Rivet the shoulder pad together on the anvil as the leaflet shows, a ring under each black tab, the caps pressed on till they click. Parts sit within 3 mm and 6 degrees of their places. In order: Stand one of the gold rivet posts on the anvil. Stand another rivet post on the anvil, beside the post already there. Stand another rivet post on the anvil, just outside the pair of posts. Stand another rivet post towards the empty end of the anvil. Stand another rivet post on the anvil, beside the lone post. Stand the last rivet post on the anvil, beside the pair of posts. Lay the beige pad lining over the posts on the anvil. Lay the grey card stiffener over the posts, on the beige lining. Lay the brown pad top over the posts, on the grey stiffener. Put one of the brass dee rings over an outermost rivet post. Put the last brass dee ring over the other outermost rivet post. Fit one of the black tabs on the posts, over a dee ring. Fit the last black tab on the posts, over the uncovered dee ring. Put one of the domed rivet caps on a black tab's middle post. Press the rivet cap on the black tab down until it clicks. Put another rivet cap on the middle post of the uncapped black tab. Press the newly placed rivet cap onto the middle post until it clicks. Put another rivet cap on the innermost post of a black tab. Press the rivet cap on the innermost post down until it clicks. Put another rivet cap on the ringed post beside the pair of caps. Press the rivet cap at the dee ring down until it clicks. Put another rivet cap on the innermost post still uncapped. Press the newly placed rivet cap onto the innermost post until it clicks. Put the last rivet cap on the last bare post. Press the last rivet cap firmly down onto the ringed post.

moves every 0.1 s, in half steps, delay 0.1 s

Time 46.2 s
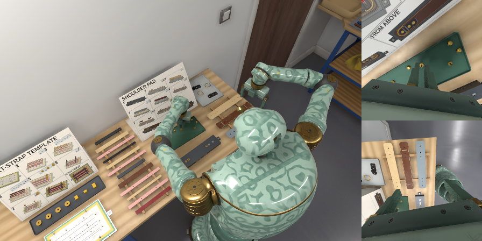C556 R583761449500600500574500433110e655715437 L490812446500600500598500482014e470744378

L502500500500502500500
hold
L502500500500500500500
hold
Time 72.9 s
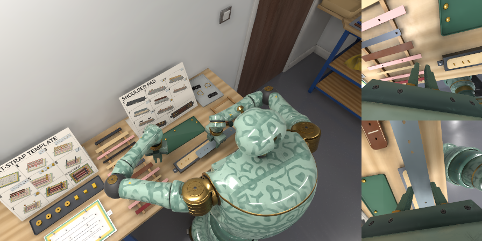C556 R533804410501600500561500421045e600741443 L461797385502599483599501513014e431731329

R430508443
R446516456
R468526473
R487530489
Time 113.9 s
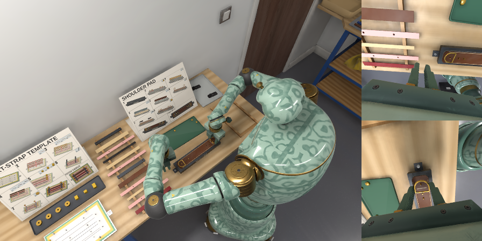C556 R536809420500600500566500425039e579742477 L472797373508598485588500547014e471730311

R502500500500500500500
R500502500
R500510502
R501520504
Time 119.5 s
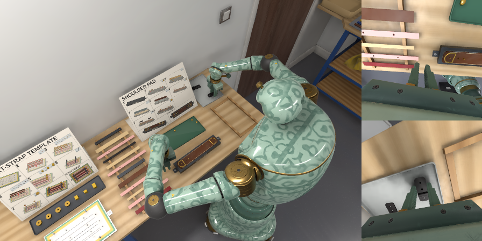C556 R543816509500600500550500413026e609736494 L472797373508598485588500547014e471730310

R498454490500520500500
R497456480500536498500
R494464458500550498500e507496502
R490474436500560500500
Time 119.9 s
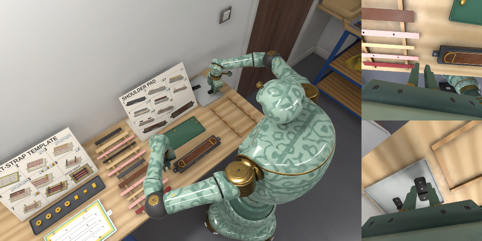C556 R542806504500600500527500404026e612732495 L472797373508598485588500547014e471730310

R487486423498566500500
R486492419498570500500
R487498417500570500500
R485500417500570500500
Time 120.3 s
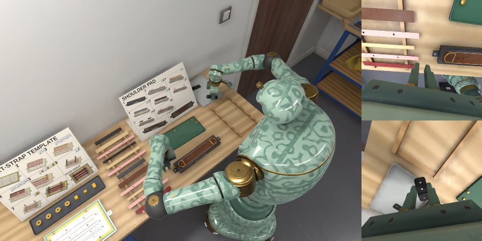C556 R540804489500600500483500401026e611734495 L472797373508598485588500547014e471730310

R485500417498570500500
R487500417498570500500
R488500419500570498500
R485500417500570498500
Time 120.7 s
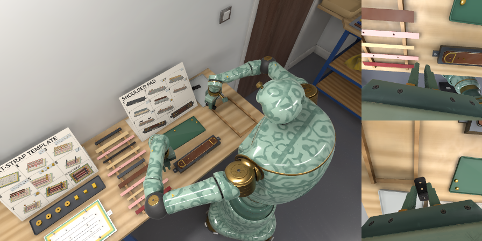C556 R537804472499600500436500423026e607739492 L472797373508598485588500547014e471730310

R485500417500570500500
R485500417500570500500
R487500417498570500500e461520475
R487500417498570500500e455504478
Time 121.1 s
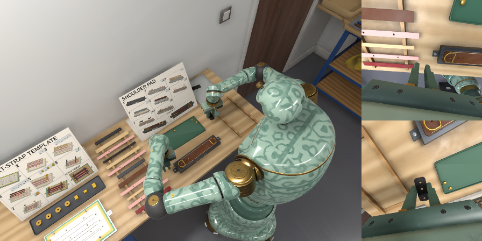C556 R533804452500600500404500471026e598746486 L472797373508598485588500547014e471730310

R486498419500570500500e449494478
R485498417500570500500e448496474
R485498417500570500500e449498470
R488500419500570500500e446498466
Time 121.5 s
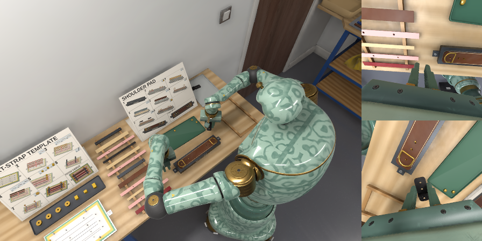C556 R530804434500600500402500522026e586745481 L472797373508598485588500547014e471730311

R488502419498570500500e449504461
R486504421498568500500
R489508431500562500500
R492514442500552500500
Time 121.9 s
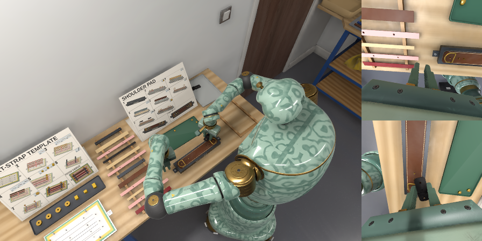C556 R528805418500600500425500566026e577748471 L472797373508598485588500547014e471730311

R496522466500536500500
R499524486500522500500
R501516496
R502506500
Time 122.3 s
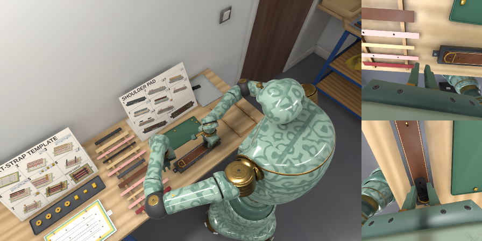C556 R527809413500600500438500579026e576753467 L472797373508598485588500547014e471730310

hold
hold
hold
R500500500500502500500
R505500503
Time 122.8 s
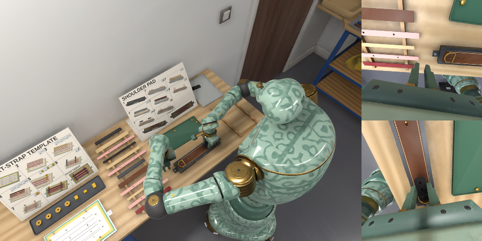C556 R527809413500600500439500579026e576753467 L472797373508598485588500547014e471730310

R515504511
R517508512
R510508508498500500500
R502508501
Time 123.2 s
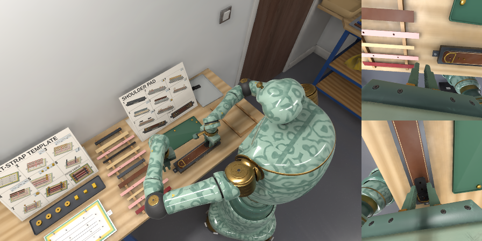C556 R529811415500600500439500579026e578754469 L472797373508598485588500547014e471730310

R500508500
R502508500
R502508500
R500506500
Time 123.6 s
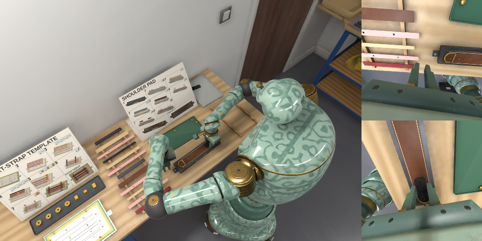C556 R530812415500600500439500579026e579755469 L472797373508598485588500547014e471730310

hold
hold
R500500500
R500498500500500500511
hold
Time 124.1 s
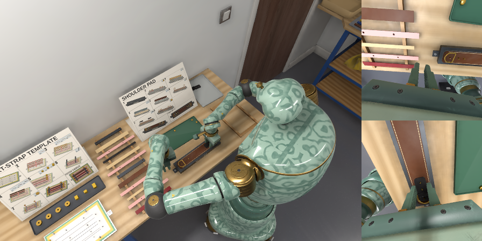C556 R530813415500600500439500579026e579755469 L472797373508598485588500547014e471730310

hold
hold
hold
R500488498
R501474498
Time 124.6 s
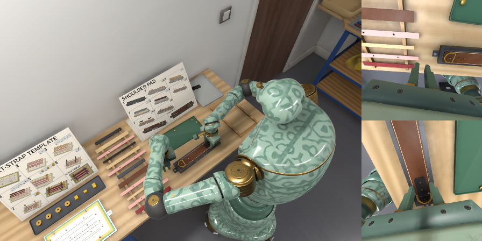C556 R529812415500600500439500579037e579755469 L472797373508598485588500547014e471730310

R502462500500498502500
R500456500500494502500
R500444500499480502500
R500430498495462503500
